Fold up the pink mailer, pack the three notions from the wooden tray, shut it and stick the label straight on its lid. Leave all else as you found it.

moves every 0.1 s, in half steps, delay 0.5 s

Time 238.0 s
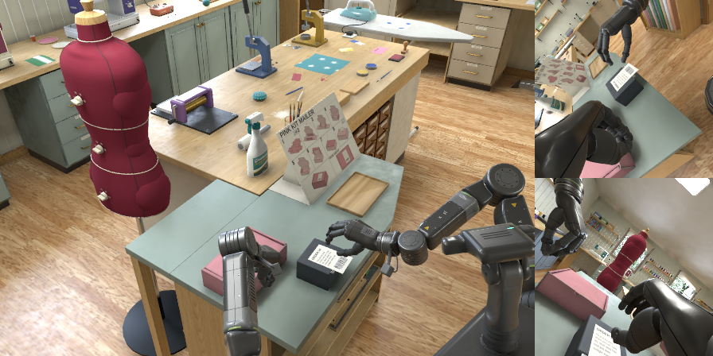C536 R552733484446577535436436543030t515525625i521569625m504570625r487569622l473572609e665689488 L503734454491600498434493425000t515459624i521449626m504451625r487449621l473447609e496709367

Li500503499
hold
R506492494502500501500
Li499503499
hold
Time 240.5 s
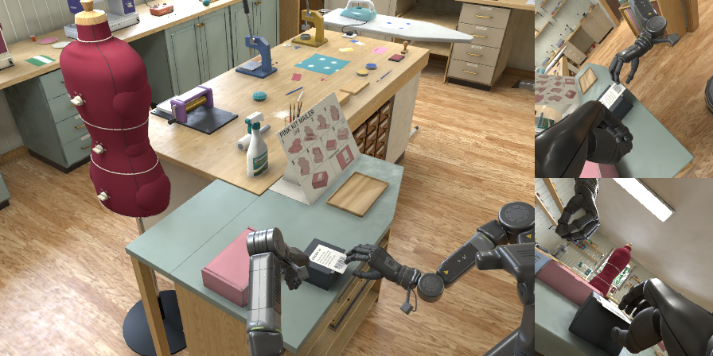C536 R557754488430556544452417530030t515525625i521569625m504570625r487569622l473572609e668715488 L514735453491600499429493430000t515459624i521449626m504451625r487449621l473447609e501709366

Rt500503500i500498500m500498500r500497500l500497500
Rt500506500i500496500m500496500r500495500l500495500
Ri500496500r500495500l500495500
Rt500505500i500496500m500496500r500495500l500495500
Rt500504500i500495500m500496500r500495500l500495500
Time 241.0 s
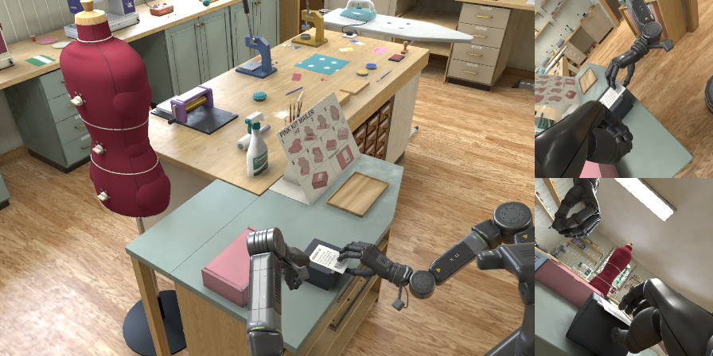C536 R554754489430556544452417530030t515525625i521569625m504570625r487569622l473572609e667715487 L514735453491600499429493430000t515459624i521449625m504451625r487449621l473447609e501709366

Rt500505500m500496500r500495500l500495500
Rt500505500i500495500m500496500r500495500l500495500
Rt500505500i500495500m500496500r500495500l500495500
Rt500505500i500495500m500496500r500495500l500495500
Rt499505500i500495500m500496500r500495500l500495500
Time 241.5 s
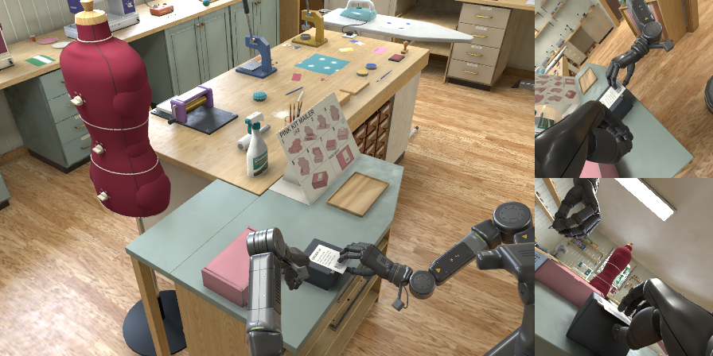C536 R554754489430556544452417530018t515531625i521564625m504565625r487563622l473565609e667715487 L514735453491600499429493430000t515459624i521449626m504451625r487449621l473447609e501709366

Rt499505500i500499500m500496501r500495500l500495500
Rt500500499m500495500r500499500
Rt500505498i500497499m500500499r500498499
Rt501511496i500494498m500499498r501497499l500499500
Rt501516495i500492497m500497498
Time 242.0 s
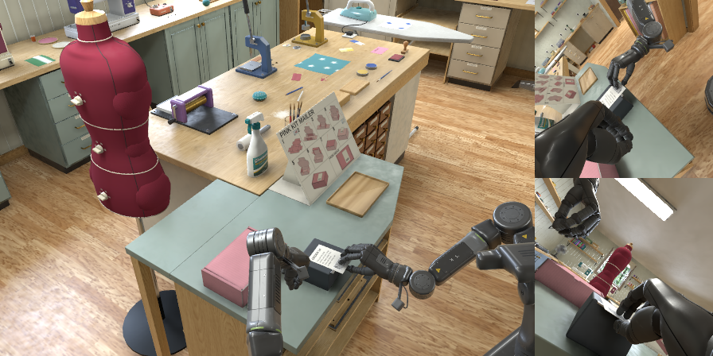C536 R554754489430556544452417530005t515538625i521557626m504558625r487555622l473557609e667715487 L514735453491600499429493430000t515459624i521449626m504451625r487449621l473447609e501709366

Rt502517494i499491497r501496499
R501500498t501514495m500496498r501495498
R503492499t501512496i499490497r501494497
R503480497t501511496
R506462496
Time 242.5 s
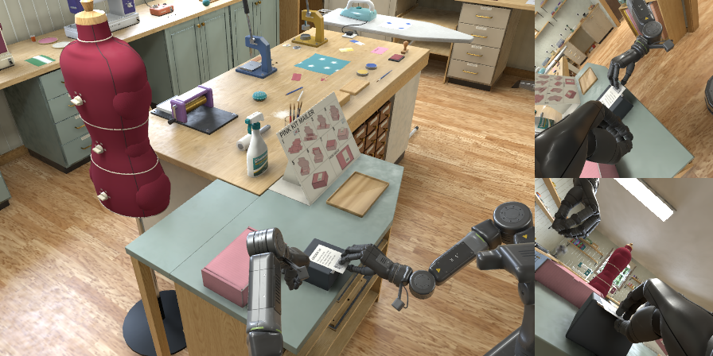C536 R554754489430556544453417530002t515540624i521556626m504557625r487554622l473553609e667715487 L514735453491600499429493430000t515459624i521449626m504451625r487449621l473447609e501709366

R508446495r500496498e513462494
R505434498t502511496r499500500e512456491
R498430499e512454490
R490426505e504454489
R487430508e502460488
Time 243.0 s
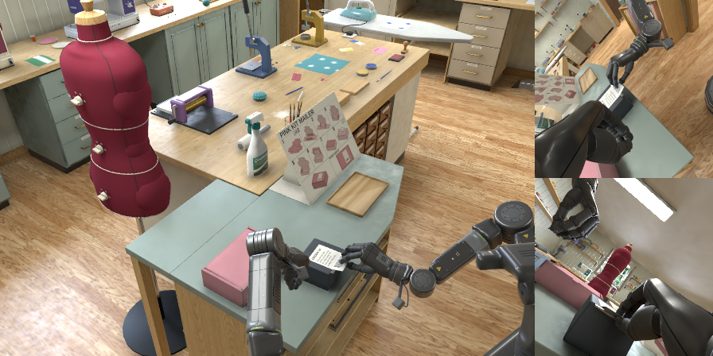C536 R554751489430556544452417530000t515543624i521555626m504555624r488552621l473553609e669713487 L514735453491600499429493430000t515459624i521449626m504451625r487449621l473447609e501709366

R492460505e498480493
R497476501e501488496
Re496498499
hold
R502494501
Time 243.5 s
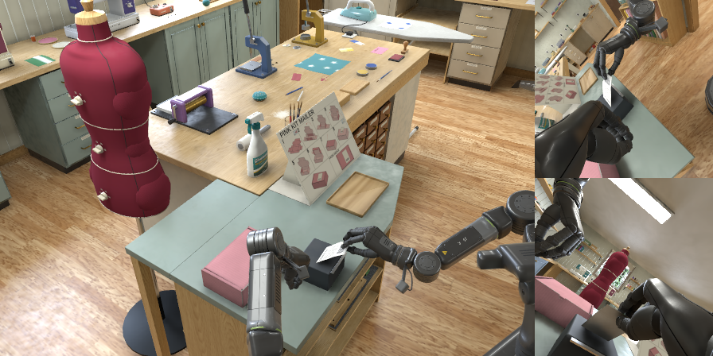C536 R554733490430556544452417530000t515544624i521554626m504556624r487550621l473553609e671701484 L514735453491600499429493430000t515459624i521449626m504451625r487449621l473447609e501710366

hold
hold
B503501500
B511504500
B523508500
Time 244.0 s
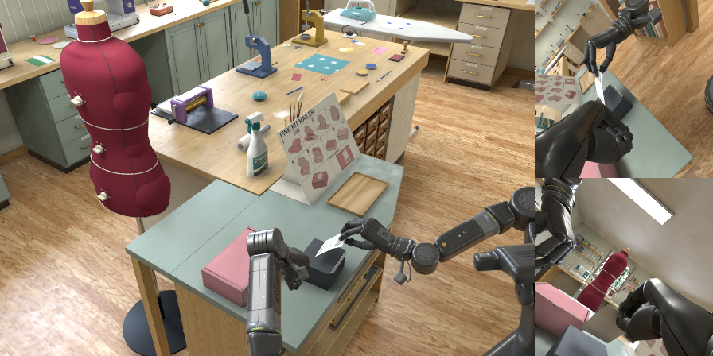C536 R552730490430556544452417530000t515544624i521554626m504556624r487550621l473553609e671699483 L514735453491600499429493430000t515459624i521449626m504451625r487449621l473447609e501709366

B534512501
Rt501510496i500491496 B543516501
B549518501
B552519501
B552519501
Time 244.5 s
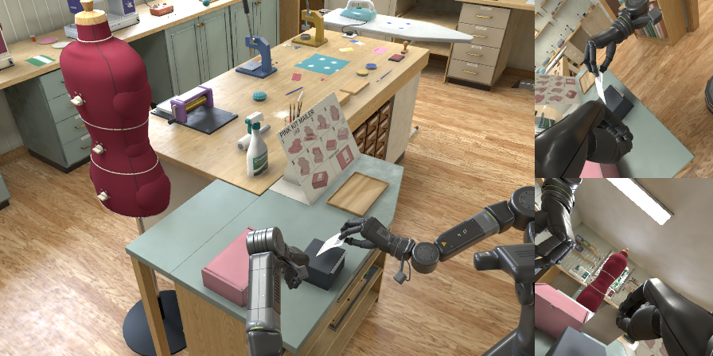C536 R551729492430556544453417530000t515544624i521554626m504556624r487550621l473553609e666700487 L512734454491600499429493430000t515459624i521449626m504451625r487449621l473447609e497710370

B550518501
B545516501
B538513501
B528510500
B516506500
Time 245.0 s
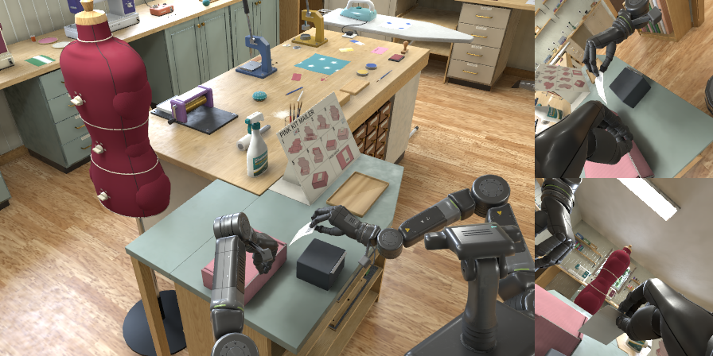C536 R527730509430556544452417530000t515544623i521554625m504556624r487550621l473553609e643699504 L489735471491600499430493429000t515459624i521449626m504451625r487449621l473447609e474710386

hold
hold
hold
hold
hold
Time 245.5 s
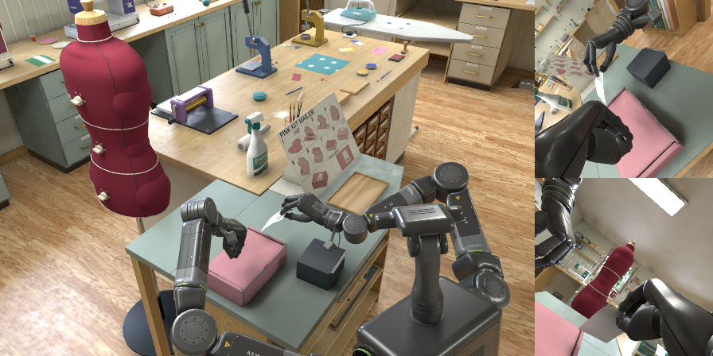C536 R509730522430557544452418530000t515544623i521554625m504556624r487550621l473553609e628699515 L471735484492600498430493429000t515459624i521449626m504451625r487449621l473447609e458709397

hold
hold
hold
hold
Rt502509497i499491496
